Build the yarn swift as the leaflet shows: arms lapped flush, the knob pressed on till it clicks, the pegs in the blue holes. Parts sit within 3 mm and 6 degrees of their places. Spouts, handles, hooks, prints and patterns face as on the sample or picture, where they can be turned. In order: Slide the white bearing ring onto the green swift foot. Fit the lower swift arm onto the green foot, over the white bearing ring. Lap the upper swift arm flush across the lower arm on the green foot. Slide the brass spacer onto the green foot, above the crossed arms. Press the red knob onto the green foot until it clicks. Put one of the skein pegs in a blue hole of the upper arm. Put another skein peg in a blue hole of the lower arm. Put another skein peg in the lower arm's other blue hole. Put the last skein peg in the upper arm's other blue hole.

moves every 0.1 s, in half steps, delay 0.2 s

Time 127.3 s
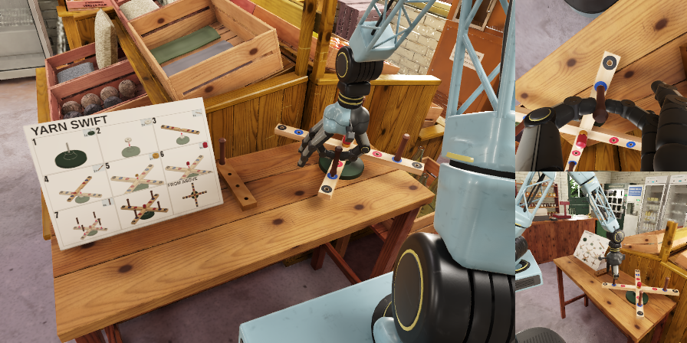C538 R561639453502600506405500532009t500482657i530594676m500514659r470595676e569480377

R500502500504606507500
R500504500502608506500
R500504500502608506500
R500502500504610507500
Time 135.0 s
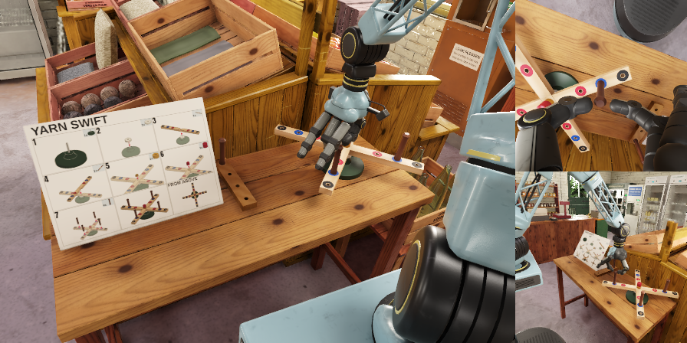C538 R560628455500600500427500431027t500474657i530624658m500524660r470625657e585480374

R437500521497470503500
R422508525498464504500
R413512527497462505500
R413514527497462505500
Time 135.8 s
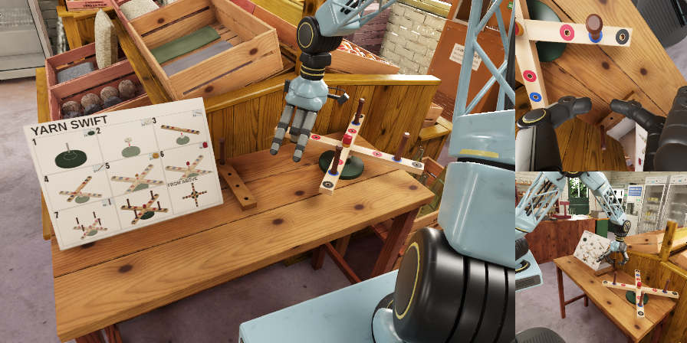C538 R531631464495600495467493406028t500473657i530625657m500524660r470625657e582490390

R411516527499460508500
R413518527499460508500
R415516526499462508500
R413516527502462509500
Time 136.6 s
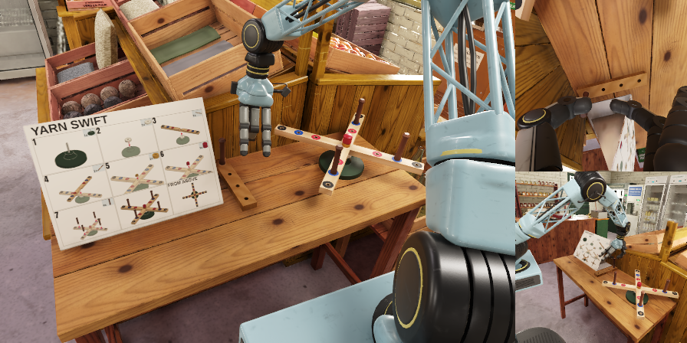C538 R494638475490599489525492403028t500473657i530625657m500524660r470625657e572512412

R441512517502474506500
R460508512502482506500
R474504506501488504500
R490500503
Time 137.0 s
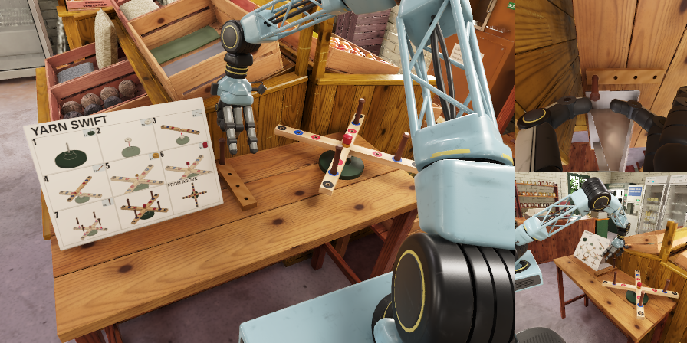C538 R481640479487598487544494411028t500473657i530625657m500524660r470625657e567521418

hold
R500500500
hold
hold
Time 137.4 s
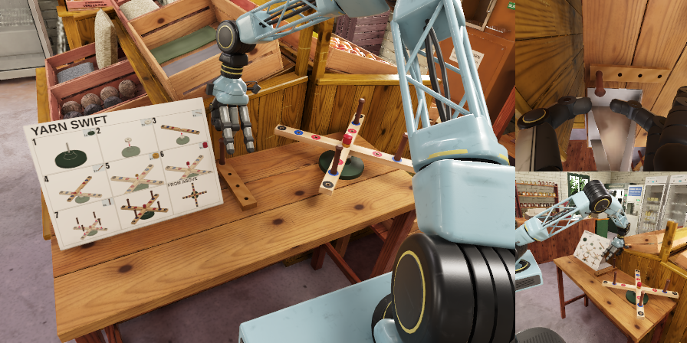C538 R480640479487598487546495412028t500473657i530625657m500524660r470625657e566522419

hold
R500510500
R500524500
R500538500
R500546500t500502500m500498500
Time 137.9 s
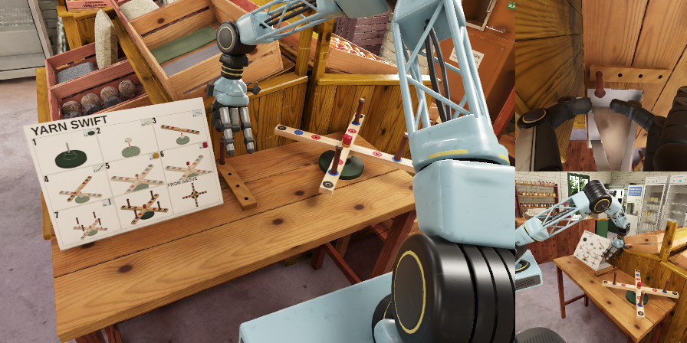C538 R480643479487598487546495412028t500473657i530625657m500524660r470625657e566523419

R499548498t500501500m500499500
R499544498t500504499i500498501m500495498r500498501
R502534499t500501500i500500499m500499500r500500499
R501522502i500501499m500499500r500501499
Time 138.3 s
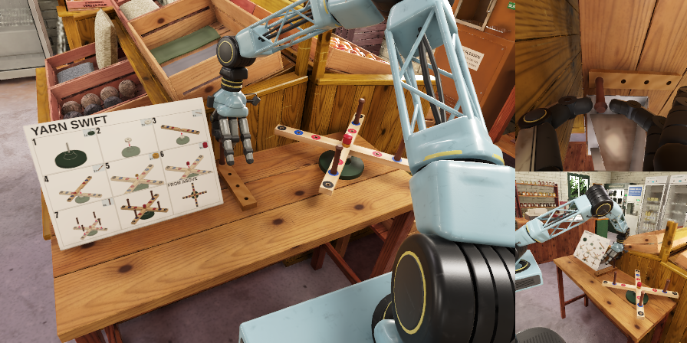C538 R480652479487598487546494412024t500475657i530624658m500522659r470624658e565528422

Rt500504498i500497503m500493497r500497503
R499502498t500500501i500501500m500500501r500501500
Rt500501500m500499500
Rt500504499i500497502m500495498r500497502
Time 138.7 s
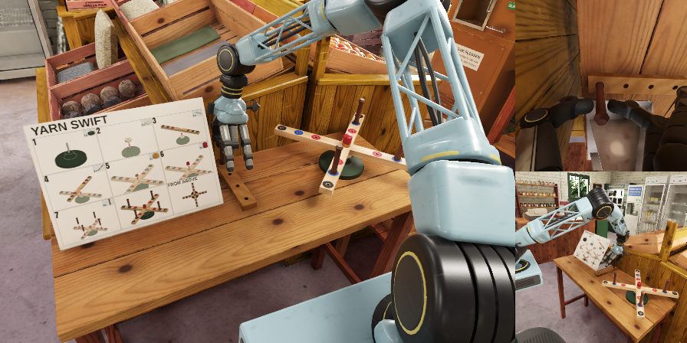C538 R480655479487598487546495412018t500477657i530623659m500518658r470623659e565529423

Rt500502501i500501499m500498501r500501499
Rt500504501m500497502
Rt500501500i500502498m500500501r500502498
Rt500505498i500496504m500492496r500496504
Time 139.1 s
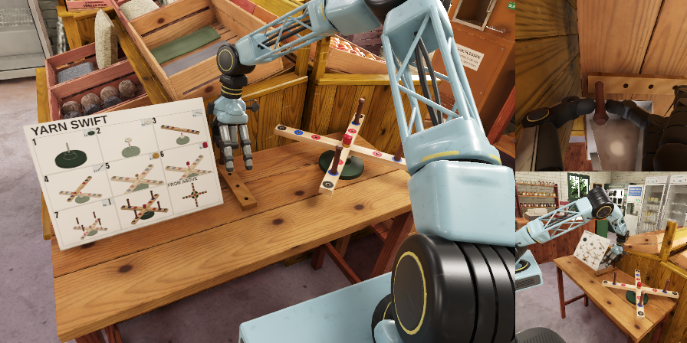C538 R480655479487598487546495412014t500479658i530624658m500517660r470624658e565529423

Rt500508495i500493506m500486491r500493506
Rt500509495i500492506m500484491r500492506
Rt500511495i500492506m500484492r500492506
Ri500492506r500492506
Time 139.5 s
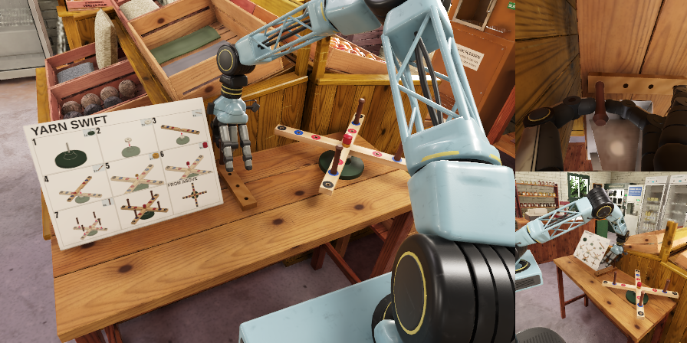C538 R480655479487598487546495412010t500481656i530618663m500514658r470618663e565529423

Ri500492505m500484492r500492505
Ri500492505r500492505
Ri500492505r500492505
R500498500i500492505r500492505
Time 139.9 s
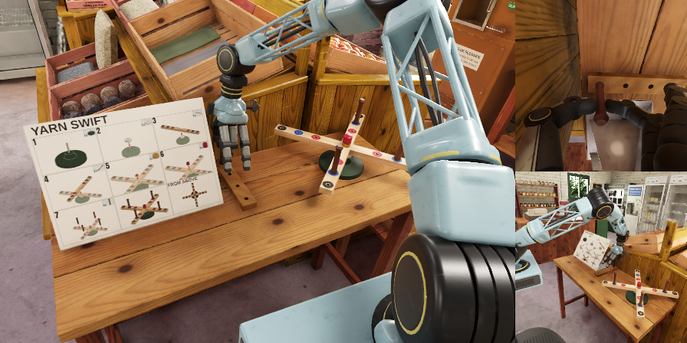C538 R480655479487598487546495412010t500482657i530608670m500515659r470608670e565529423

R500490500i500492504r500492504
R500480500
R500470500i500496502r500496502
R500460500i500496502r500496502
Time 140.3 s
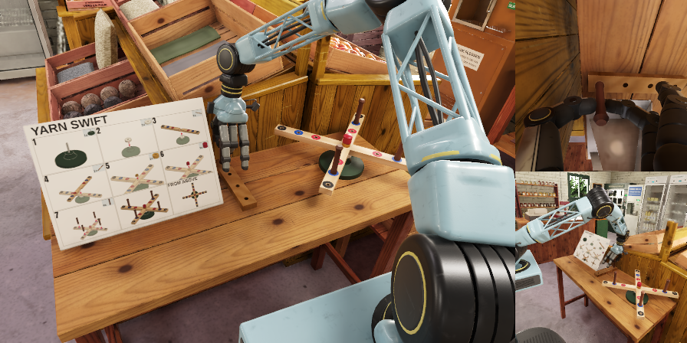C538 R480653479487598487546495412010t500482657i530598675m500515659r470598675e565528422

R500442500
R503426500
R512412505500504500500
R526410513500510500500
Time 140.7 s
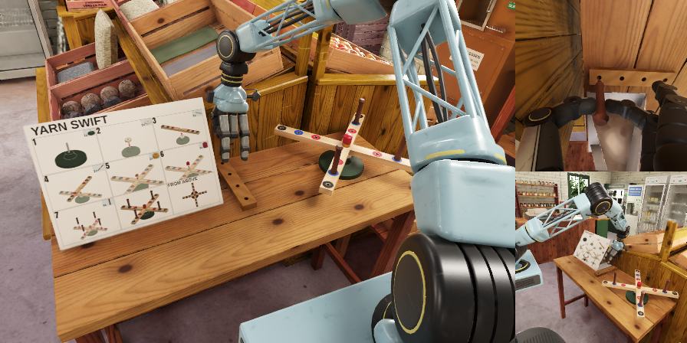C538 R480640479487598488546495411010t500482657i530595677m500515659r470595676e566522419

R549426522499518498500
R568452529499524498500
R586482538500532500500
R595500544502536499500
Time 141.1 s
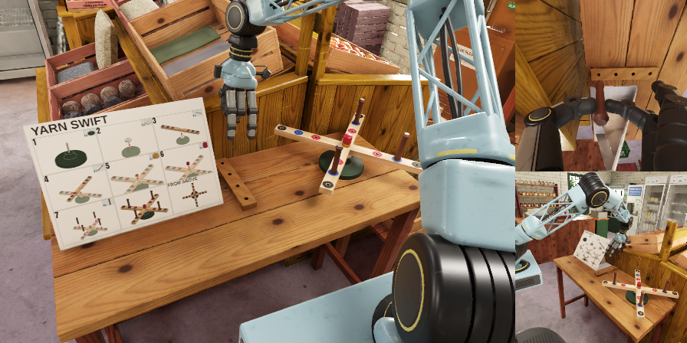C538 R491626484486598489533495406010t500482657i530595677m500515659r470595677e572514413

R601510547502536499500
R599512545500536500500
R602514546500538500500
R601512544500538500500
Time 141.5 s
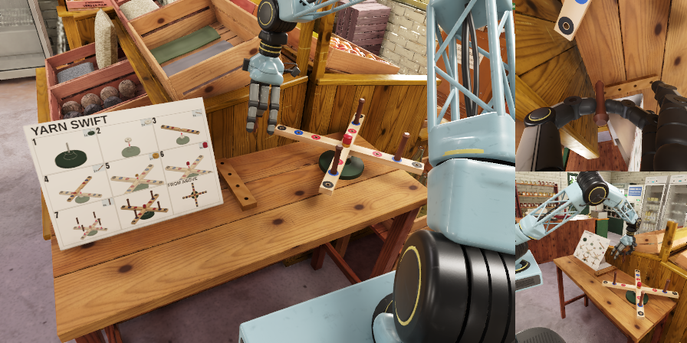C538 R509628493484598494510495401010t500482657i530595677m500515659r470595677e581512411

R596512545500536500500
R591512542500534500500
R582512537500530500500
R564510528500524500500
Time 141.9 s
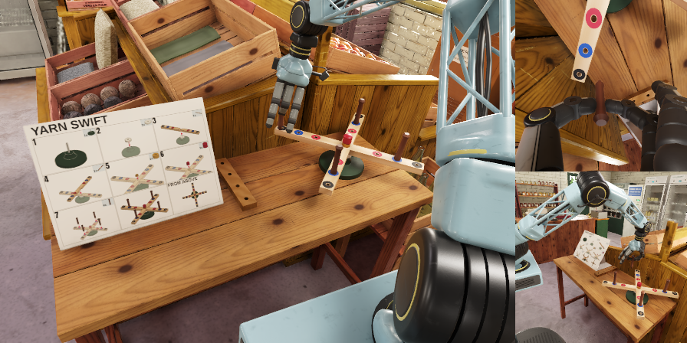C538 R529631502482598498484495402010t500482657i530595677m500515659r470595677e589513410

R544506519500516500500
R526502513503510500500
R511500507
hold
